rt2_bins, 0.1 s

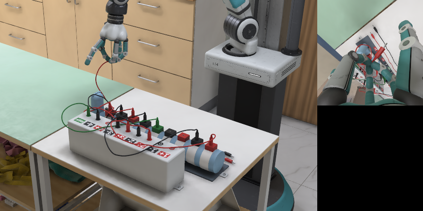R 593 -260 229, 19 -1 -98, -3 100 -1, 0, tips 0 -7 135, 97 -31 141, 5 6 136, -6 5 135, -97 -31 141. Base. Camera 1972 957 1006, -72 -52 -46, -59 81 1

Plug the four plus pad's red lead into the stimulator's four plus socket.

0 145 129 143 128 122 128 255 128 128 128 128 128 128 128 128 128 128 128 128 128 128 128 128 128 128
